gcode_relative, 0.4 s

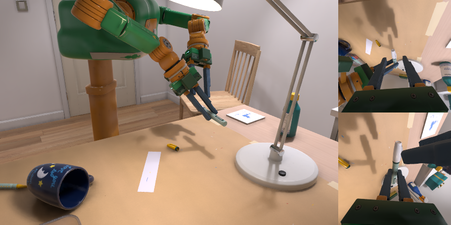R 385 -257 95, 63 5 -78, 64 54 55, 14. L 344 -182 131, 16 -57 -81, 71 64 -31, 46. Camera 446 -963 381, -23 90 -37, 97 25 0

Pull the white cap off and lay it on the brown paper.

T1 G91 G1 X0.0 Y0.0 Z0.0 A0.0 B0.0 C0.0 S0.0
T2 G91 G1 X4.6 Y-19.3 Z-20.5 A0.5 B0.3 C0.0 S46.0
